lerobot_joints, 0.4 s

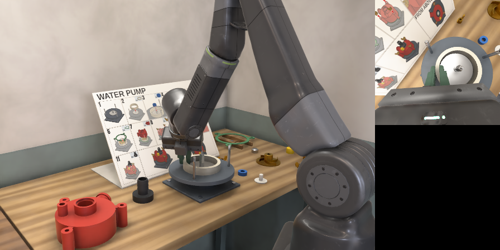R joints 16 40 111 -71 27 -60, 500 -250 80, 17 -49 -85, -95 -31 -1, 9. Torso joints 441. Base. Camera 37 651 484, 43 -86 -28, -89 -46 1
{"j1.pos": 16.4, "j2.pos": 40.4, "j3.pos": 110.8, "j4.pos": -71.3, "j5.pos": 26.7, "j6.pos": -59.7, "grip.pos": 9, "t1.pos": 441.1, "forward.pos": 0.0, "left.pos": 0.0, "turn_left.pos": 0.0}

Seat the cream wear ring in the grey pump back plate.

{"j1.pos": 16.4, "j2.pos": 40.5, "j3.pos": 110.8, "j4.pos": -71.3, "j5.pos": 26.7, "j6.pos": -59.7, "grip.pos": 41, "t1.pos": 441.0, "forward.pos": 0.0, "left.pos": 0.0, "turn_left.pos": 0.0}
